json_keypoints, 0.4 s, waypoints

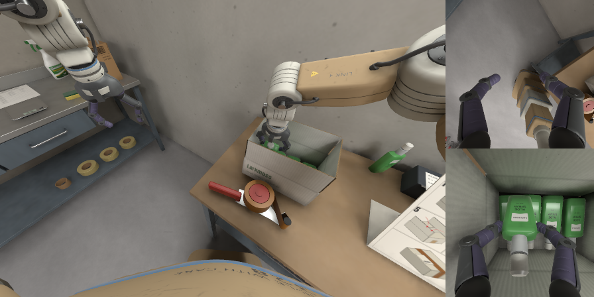R 513 -161 131, 32 -18 -93, -49 -87 0, 54, tips 0 -36 146, 0 35 146. L 441 334 280, 17 6 -98, 38 -92 0, 70, tips 0 44 146, 0 -43 146. Base. Head 4 48. Camera 97 7 563, 66 5 -75, 7 -100 0
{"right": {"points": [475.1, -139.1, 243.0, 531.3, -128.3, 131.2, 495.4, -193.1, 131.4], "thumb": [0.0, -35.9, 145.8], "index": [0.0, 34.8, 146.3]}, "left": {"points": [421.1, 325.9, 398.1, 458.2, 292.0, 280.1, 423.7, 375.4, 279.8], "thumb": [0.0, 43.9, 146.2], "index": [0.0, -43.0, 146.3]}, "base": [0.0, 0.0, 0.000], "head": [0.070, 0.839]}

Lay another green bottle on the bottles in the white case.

{"right": {"points": [483.4, -144.2, 219.6, 516.7, -128.9, 101.6, 488.0, -180.7, 101.6], "thumb": [0.0, -19.2, 142.2], "index": [0.0, 10.3, 140.3]}, "left": {"points": [421.5, 325.9, 397.8, 458.5, 292.0, 279.8, 423.9, 375.6, 279.6], "thumb": [0.0, 44.4, 146.2], "index": [0.0, -43.1, 146.3]}, "base": [0.0, 0.1, 0.000]}
